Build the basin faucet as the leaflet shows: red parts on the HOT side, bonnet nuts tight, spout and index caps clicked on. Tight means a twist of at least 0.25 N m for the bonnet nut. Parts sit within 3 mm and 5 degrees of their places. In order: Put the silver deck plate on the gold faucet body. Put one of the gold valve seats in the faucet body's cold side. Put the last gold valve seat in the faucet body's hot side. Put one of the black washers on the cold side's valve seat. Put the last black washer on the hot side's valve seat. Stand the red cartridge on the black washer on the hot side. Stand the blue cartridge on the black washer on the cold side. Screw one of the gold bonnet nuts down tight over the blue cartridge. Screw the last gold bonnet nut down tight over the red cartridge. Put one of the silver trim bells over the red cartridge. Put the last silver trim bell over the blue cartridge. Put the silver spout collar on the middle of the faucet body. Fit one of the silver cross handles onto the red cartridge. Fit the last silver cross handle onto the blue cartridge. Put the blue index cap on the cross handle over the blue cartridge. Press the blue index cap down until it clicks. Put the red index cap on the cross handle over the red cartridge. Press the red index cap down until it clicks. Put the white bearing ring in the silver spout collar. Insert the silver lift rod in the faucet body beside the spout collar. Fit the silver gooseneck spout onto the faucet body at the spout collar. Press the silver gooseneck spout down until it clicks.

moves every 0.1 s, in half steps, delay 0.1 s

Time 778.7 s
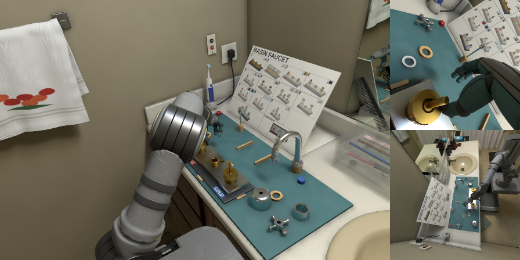C533 R499641451500600500559500581051t508513604i520576605m505576605e486569354

R441502538500472500500t505489500
R462500556500472500500t510495501
R487500566500474500500t513501502
R520500559500474500500t512507502
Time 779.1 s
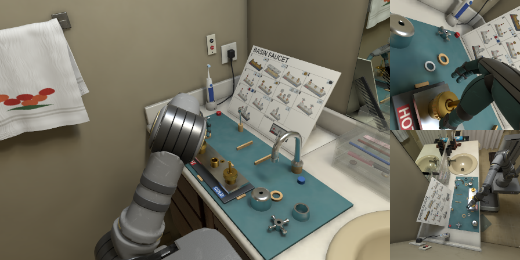C533 R490641453500600500546500589070t503493602i520576605m505576605e486570355

R546504539500474500500t505511501
R554504508500474500500t500511501
R552502479500472500500t495510500
R533502455500472500500t493505500e539504450
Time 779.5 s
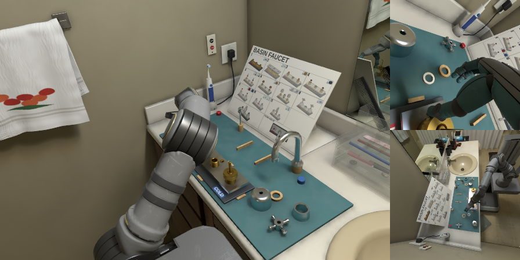C533 R493641461500600500534500594062t525502604i520576605m505576605e492576359

R507502440500472500500t491498500e529492439
R472500431500480500500t488491500e505474436
R446498429t490483501e482462441
R446500445t496479501
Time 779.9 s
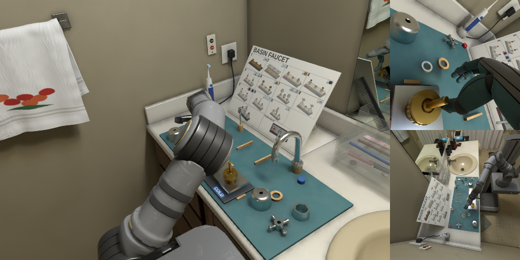C533 R497641454500600500521500598044t512519603i520576605m505576605e496575351

R460502467t503483500
Rt505493500
Rt505501500
Rt504504501
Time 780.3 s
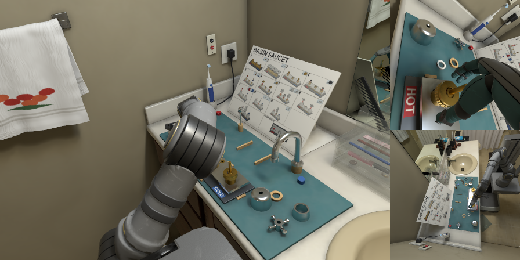C533 R490641447500600500519500598065t509498604i520576605m505576605e493571346

Rt502504501
R499500503
R501500511
R502502521
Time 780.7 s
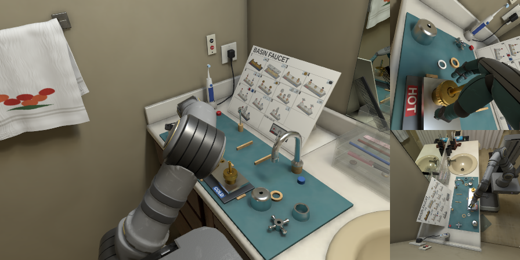C533 R490641447500600500519500598061t512502605i520576605m505576605e493571346

R488504533
R475504543
R474500553
R483500561
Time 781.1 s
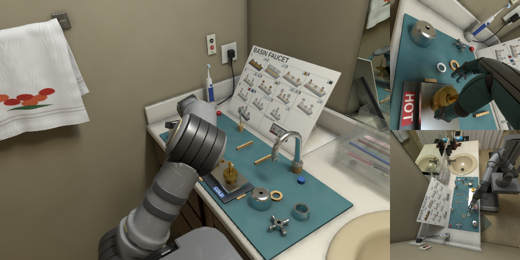C533 R489642451500600500519501598063t511500605i520576605m505576605e494573350

R507500560t501507500
R532500551t499510500
R552500529t497510500
R562502506t494508500
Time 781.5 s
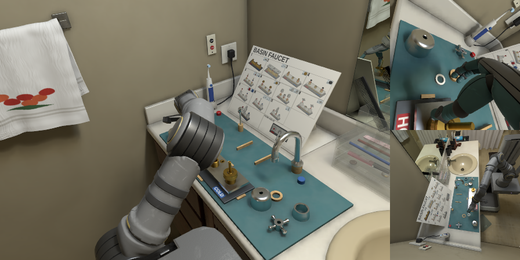C533 R487642459500600500519500598063t518500604i520576605m505576605e494576357

R556502477t490504500e527508474
R540502456t490499500
R514500445t493495500
R491502441500492500500t496491500
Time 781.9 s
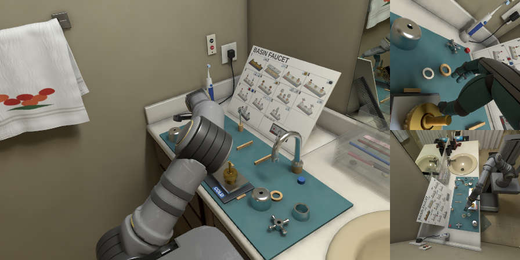C533 R496642459500600500519500598051t512513604i520576605m505576605e497578356

R483502450500464500500t499490500
R482500462500430500500t502490500
R484498479500404500500t504493500
R486496491500390500500t504498500e586622504
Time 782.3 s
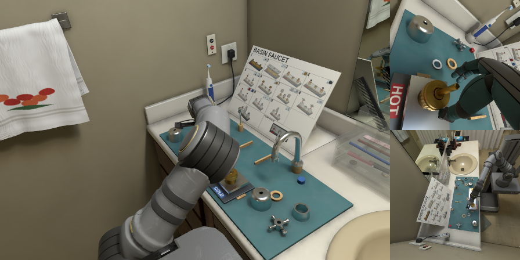C533 R494642450500600499499501600061t508502604i520576605m505576605e504581347

R485498497501384502500t504501500
R482500496501380502500
R483500493501380502500
R484500491503380501500
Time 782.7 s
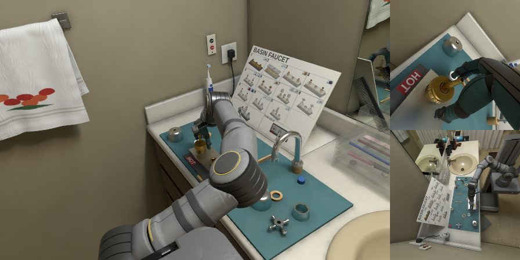C533 R492642449500600499449501586061t512502604i520576605m505576605e512596350

R486500487503380501500
R489498483500384500500
R491498487500414500500
hold
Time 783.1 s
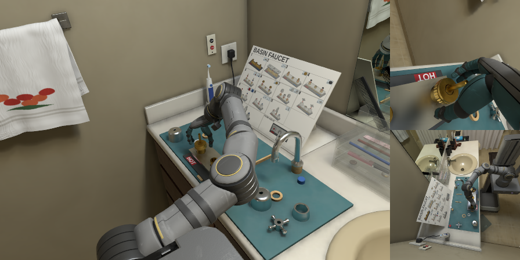C533 R490642447500600500406500533061t513503604i520576605m505576605e508606366

R498498496500478500500
hold
hold
hold
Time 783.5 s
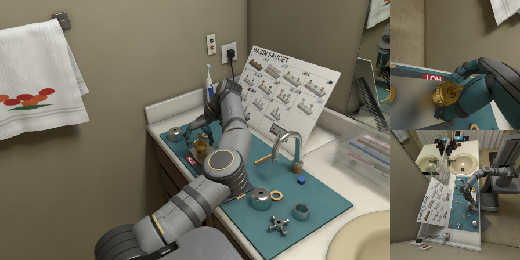C533 R490641446500600500402500518061t513503604i520576605m505576605e506607368

R500500500t500504500i500498500m500497500
R502502499t500507500i500495500m500495500
Rm500495500
Rt500506500i500495500m500495500
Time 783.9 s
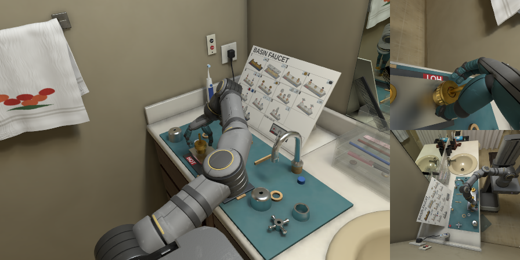C533 R490642446500600500402500518053t513507604i520572605m505572605e506607368

Rt500505500i500495500m500495500
Rt500505500i500495500m500495500
Rt500504500i500495500m500495500
Rt500504500i500495500m500495500
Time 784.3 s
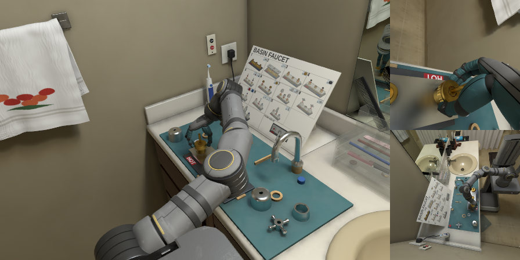C533 R490642446500600500402500518038t513514604i520564605m505565605e507607368

Rt500504500i500495500m501500500
R500500500500502500500t500500501i500495500m500501500
R500500500500512500500t501513498i499494499m500493498e510506490
R498500501500524500500t502527492i498487497m499485496
R498500501500532500500t502528492i498486497
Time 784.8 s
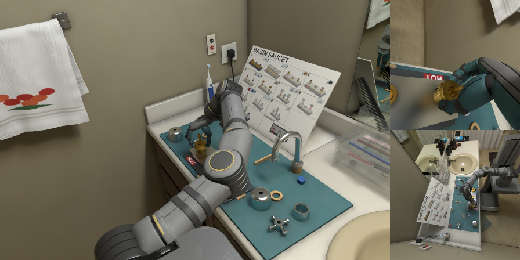C533 R490642446500600500402500521035t513516605i520563606m505565605e507607367

R499498503500534500500t503528491i498485496m500484496
R499498503500526500500t503528490i498484496m500484495
R499500503500516500500t503529490
Rt502532489i498483496m499483495
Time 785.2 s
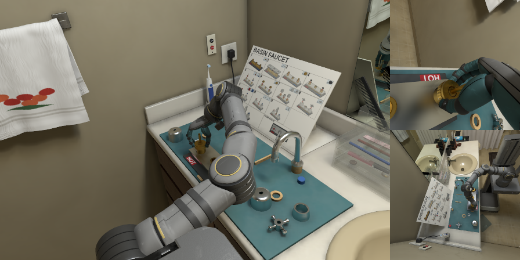C533 R490642446500600500407500536034t514517604i520562605m505564605e510606363

Rt503535486i498481494m499481493
Rt503538484i497479494m499480493
hold
R498498501500506500500i497480494
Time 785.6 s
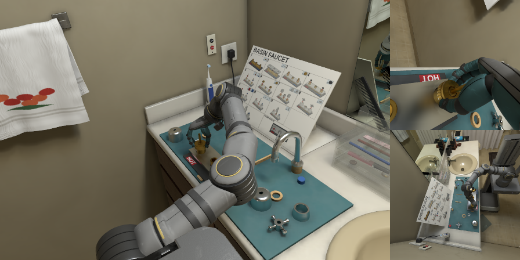C533 R490642446500600500408500538033t513517604i520562605m505563605e510606362

R499498503500534500500
R498500501500568500500
R499500503500594500500e520450422
R499500503500602500500
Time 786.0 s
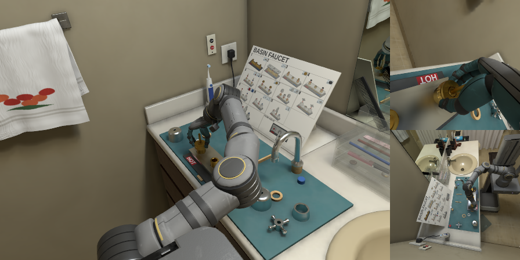C533 R490642446500600500417500555033t514517605i520561605m504563605e512604358

R499500503501578502500
R501500502501548502500
R501500502
hold
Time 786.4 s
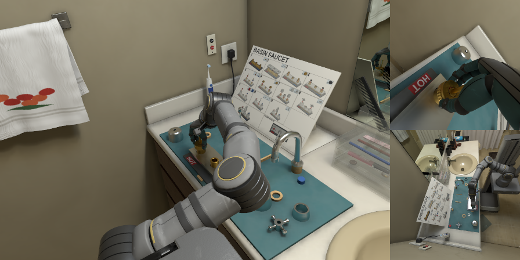C533 R490642446500600500444500583033t513517605i520561605m504563605e513596349

hold
hold
R501500502499534498500
R499500503499568498500e466426475
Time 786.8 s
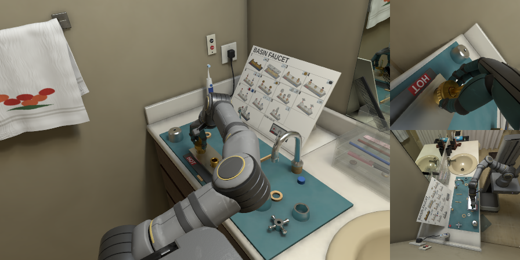C533 R490642446500600500446500584033t513517605i520561605m504563605e512595348

R499500503499598498500
R499500503500604500500
R501498502503580501500
hold
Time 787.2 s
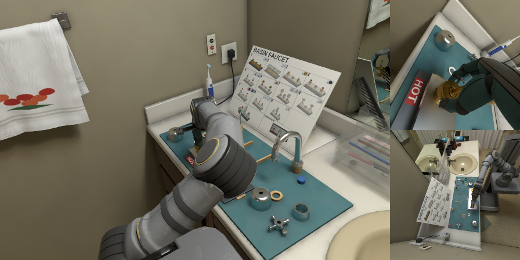C533 R489642447500600499489501599033t512517605i520561605m504563605e505582345

hold
R503498501500508500500
hold
hold
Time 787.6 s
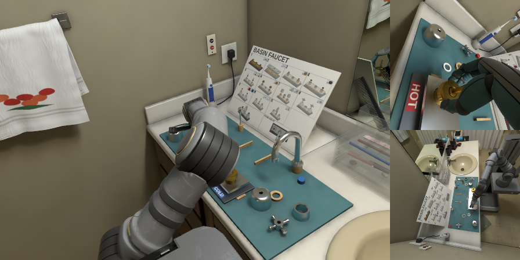C533 R489642447500600500503500600033t511517604i521561605m504564605e498575345

R501500502498528501500
R500500504498554501500e433456520
R500500504498576501500
R502500504500582500500
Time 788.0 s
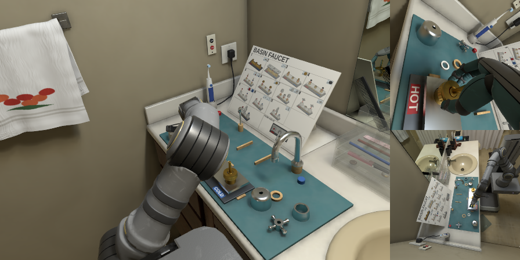C533 R489642447500600499518501598033t509517604i521561605m504564605e495572346

R504498503502564499500t509538483
hold
Rt514538483m500479492
hold
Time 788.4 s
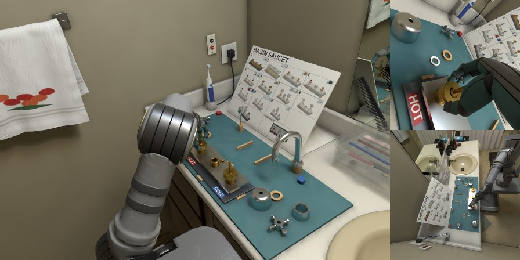C533 R489642447500600500547500588032t505517604i522559605m505564605e483566350

hold
Rt515539483
Rt512531490i496486496m500484495
Rt504511498i498495499m500494499
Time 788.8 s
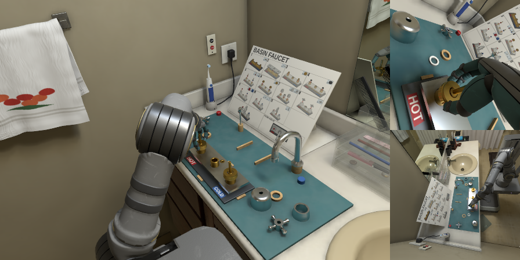C533 R489642447500600500548500588032t506517604i522559605m505564605e482565350

R503496501t499500500i500501500m499500500
Rt500499500i500501500m499501500
Rt500499500i500502500m500502500
Rt500499500i500502500m500503500
R500500500t502495500i500505500m500506500
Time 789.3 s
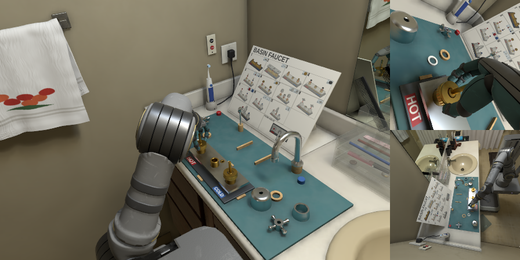C533 R490641447500600500549500587037t505514604i523562605m505565606e482565350

Rt505490500i499510500m500509500
Rt506494500i498507500m500506500
Rt505498500m500502499
Rm500498499
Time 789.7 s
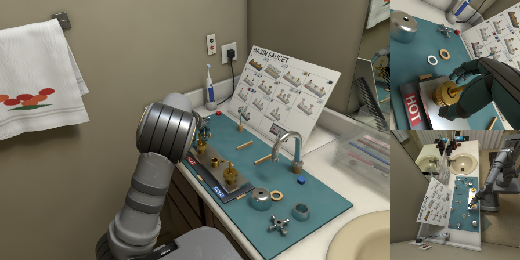C533 R490641447500600500549500587053t509506604i522570605m505573606e482565350

R498488501t502495500i499506500m500503500
R496464505t501492500i499509500m500507500
R485444519500502500500e500500500
R468432542
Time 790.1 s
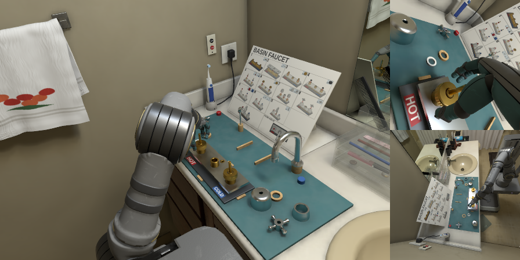C533 R490639447500600500549500587063t512501604i520577605m505577605e482565349

R450446567
R435474587500502500500
R427506598
R425532601500504500500
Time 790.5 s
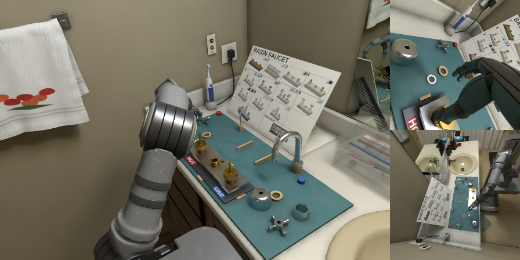C533 R482631457500600500550500587068t512499604i520579605m505579605e482568355

R425544601e479570609
R426550598e470576606
R433548588500502500500e466574593
R444542573e462564574
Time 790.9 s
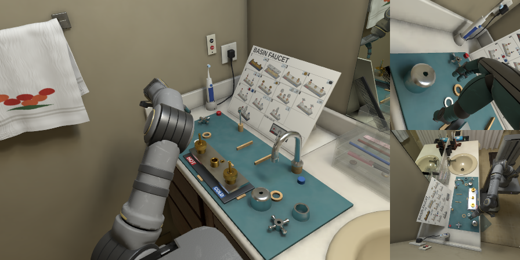C533 R471637472500600499551501586068t512499604i520580605m505579605e480577371

R461530550502502499500e469546553
R477518530
hold
R496502505
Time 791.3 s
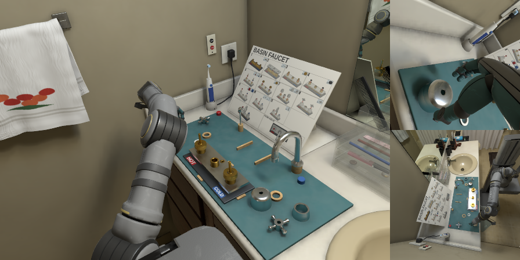C533 R465642480500600500552500585068t512499604i520580605m505579605e475586381

R498498501500500500500
R498498501
hold
hold
hold
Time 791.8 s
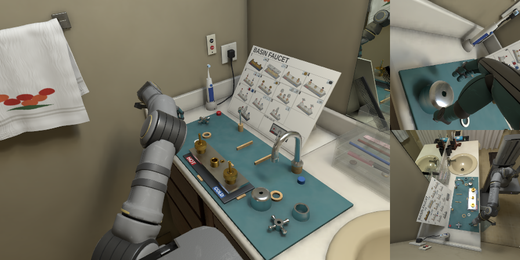C533 R465642481500600500552500585068t512499604i520580605m505579605e474586382

R500506500
R500512500
R500528500
R500540500
R500542500
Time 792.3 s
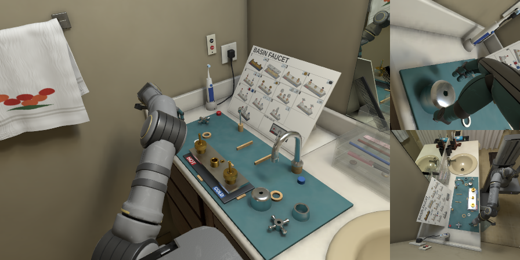C533 R465645481500600500552500585068t512499604i520580605m505579605e474587382

R501536502
R500522500
hold
R500504500
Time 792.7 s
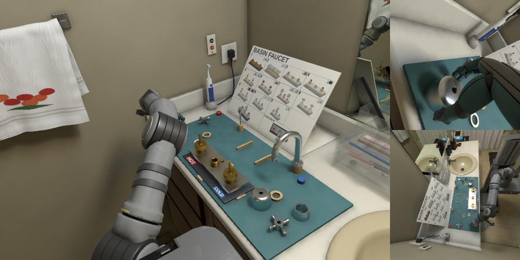C533 R465650481500600500552500585068t512499604i520580605m505579605e474588383

hold
hold
Rt500507500i500495500m500495500
hold
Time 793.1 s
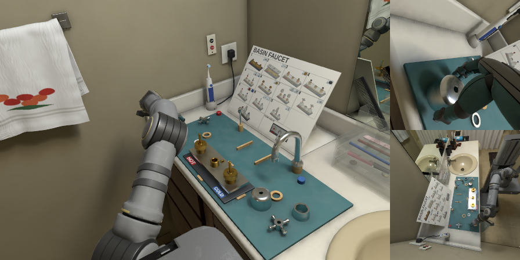C533 R465650481500600500552500585068t512499604i520579605m505579605e474588383

Rt500507500i500495500m500495500
Rt500506500i500495500m500495500
Rt500506500i500495500m500495500
Rt500501500i500495500m500495500
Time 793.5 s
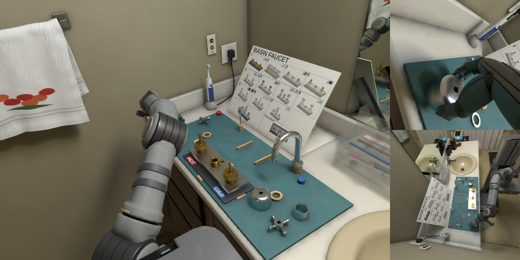C533 R465650481500600500552500585053t512507604i520572605m505572605e474588383

Ri501500500m500498500
Rt500506500i500498500
Rt501513500i500496500m500497500
Rt501516499i499494500m500495499
R503486496i499493500m500494499
R510460488i499492500m500492499
